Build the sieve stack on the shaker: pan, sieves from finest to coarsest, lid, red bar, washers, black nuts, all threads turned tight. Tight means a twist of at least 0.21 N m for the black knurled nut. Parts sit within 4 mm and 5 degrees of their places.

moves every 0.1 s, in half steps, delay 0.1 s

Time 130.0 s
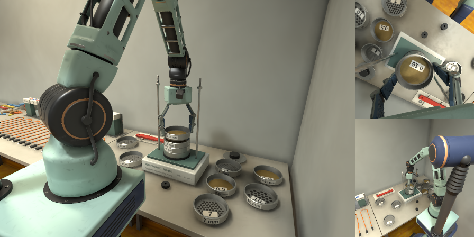C518 R500575434500600500406500466108e481449371

R498518499
R498512499
hold
hold
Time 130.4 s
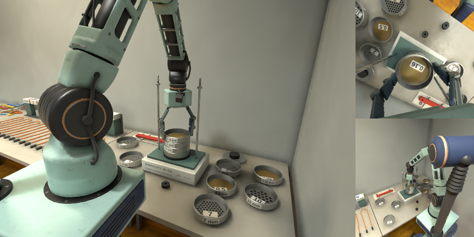C518 R500578434500600500406500466108e482450372

hold
R500502500500500500518
hold
hold
hold
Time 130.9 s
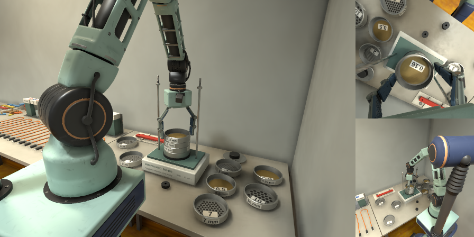C518 R500578434500600500406500466122e482450372

R500496500
R500480500
R500464503
R507466516
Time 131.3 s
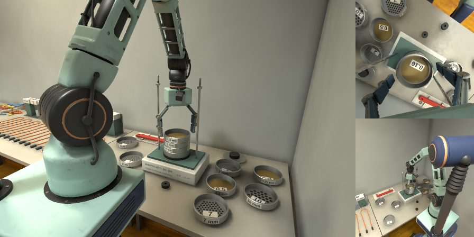C518 R500575434500600500406500466126e481449371

R518478534500502500500
R531494556499506502500
R543502576500506500500
R549506581500504500500
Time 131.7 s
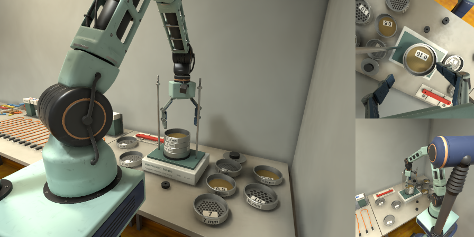C518 R505571444500600500405500468126e483451374

R554506575500504500500
R561506549
R570508520
R583514489e542524494
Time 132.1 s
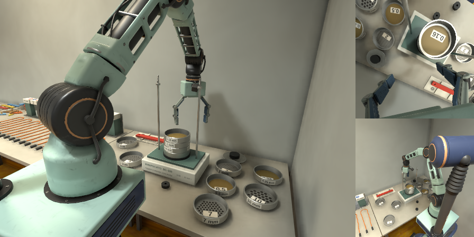C518 R518572457499600499405499470126e491461385

R594522470501498498500
R598528460501496498500
R594532454501496498500
R593534450
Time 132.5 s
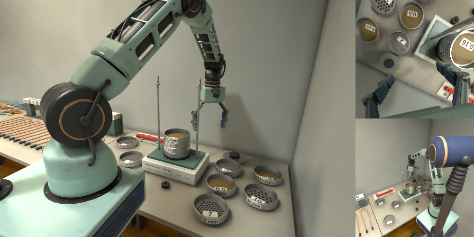C518 R538577451500600500405499468126e501467383

R592536447501498498500
R590536448
R590538448500498500500
R588538449
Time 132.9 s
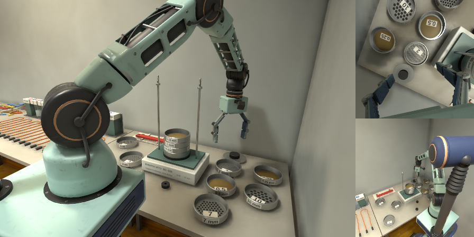C518 R558585439500600500406500467126e511473379

R588540446
R588540446
R587540448500498497500
R583538452
